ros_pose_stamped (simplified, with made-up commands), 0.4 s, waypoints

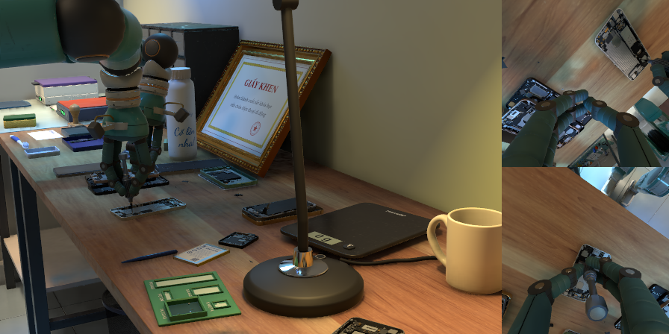R 503 -86 57, 1 0 -100, -55 83 0, 3, tips 0 -9 145, 12 9 146, -12 13 145. L 562 49 56, -29 -12 -95, -70 -65 29, 0, tips 0 6 145, 12 -4 146, -12 -3 146. Base. Camera 172 -1256 391, 43 87 -25, 90 -45 -2
right_pose: {position: {x: 0.5026, y: -0.0862, z: 0.0571}, orientation: {x: -0.289, y: 0.957, z: 0.000, w: 0.004}}
right_gripper: {position: 0.0030}
right_thumb: {thumb_x: 0.0000, thumb_y: -0.0093, thumb_z: 0.1450}
right_index: {index_x: 0.0115, index_y: 0.0087, index_z: 0.1457}
right_middle: {middle_x: -0.0115, middle_y: 0.0129, middle_z: 0.1453}
left_pose: {position: {x: 0.5622, y: 0.0485, z: 0.0564}, orientation: {x: 0.903, y: -0.400, z: -0.108, w: 0.112}}
left_gripper: {position: 0.0000}
left_thumb: {thumb_x: 0.0000, thumb_y: 0.0057, thumb_z: 0.1451}
left_index: {index_x: 0.0115, index_y: -0.0039, index_z: 0.1462}
left_middle: {middle_x: -0.0115, middle_y: -0.0032, middle_z: 0.1463}
base: {forward: 0.0000, left: 0.0000, turn_left: 0.000}

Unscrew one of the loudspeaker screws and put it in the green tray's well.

right_pose: {position: {x: 0.5017, y: -0.0880, z: 0.0591}, orientation: {x: -0.289, y: 0.957, z: -0.001, w: 0.002}}
right_gripper: {position: 0.0000}
right_thumb: {thumb_x: 0.0000, thumb_y: 0.0087, thumb_z: 0.1360}
right_index: {index_x: 0.0115, index_y: 0.0007, index_z: 0.1428}
right_middle: {middle_x: -0.0115, middle_y: -0.0081, middle_z: 0.1363}
left_pose: {position: {x: 0.5628, y: 0.0482, z: 0.0564}, orientation: {x: 0.903, y: -0.400, z: -0.106, w: 0.115}}
left_thumb: {thumb_x: 0.0000, thumb_y: 0.0039, thumb_z: 0.1444}
left_index: {index_x: 0.0115, index_y: -0.0024, index_z: 0.1454}
left_middle: {middle_x: -0.0115, middle_y: -0.0016, middle_z: 0.1459}
base: {forward: 0.0005, left: 0.0000, turn_left: 0.000}
